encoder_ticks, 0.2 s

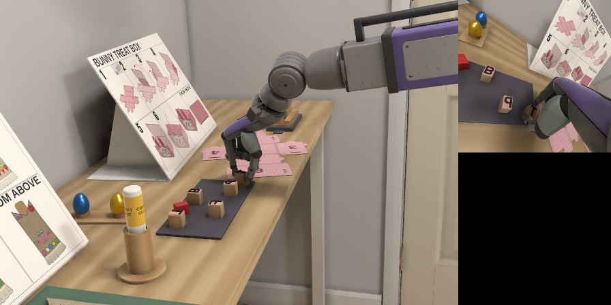R joints -13 81 47 -17 -47 29, 671 120 33, 0 0 -100, 99 -14 0, 7, tips 15 29 122, 16 64 123, 6 36 86, -9 31 77, -19 32 70. Torso joints 613. Base. Camera 109 986 418, 53 -79 -31, -84 -54 -6
1899,2973,47,1858,1510,2375,7,15,29,122,16,64,123,6,36,86,-9,31,77,-19,32,70,613,0,0,2048

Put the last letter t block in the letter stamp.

1899,2973,47,1858,1510,2375,0,16,42,118,18,51,120,6,35,83,-8,31,74,-17,31,67,614,0,0,2048
